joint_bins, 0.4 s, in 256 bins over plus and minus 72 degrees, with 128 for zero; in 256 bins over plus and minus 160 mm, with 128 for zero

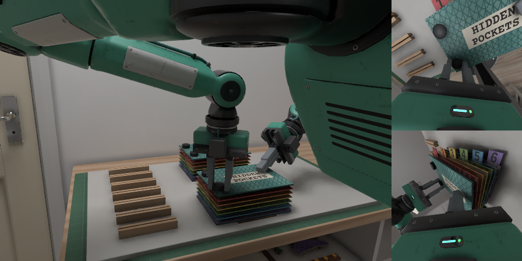R joints 40 39 -61 103 -71 66 30, 450 -34 940, -35 80 -49, -1 -53 -85, 0. L joints 88 35 -112 128 74 -73 60, 396 110 940, 0 0 -100, -59 -81 0, 25. Torso joints 722. Base. Camera -116 355 1211, 91 -33 -26, -34 -94 2

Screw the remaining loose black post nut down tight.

128 128 128 128 128 128 128 0 135 126 121 128 130 134 50 53 128 128 128 128
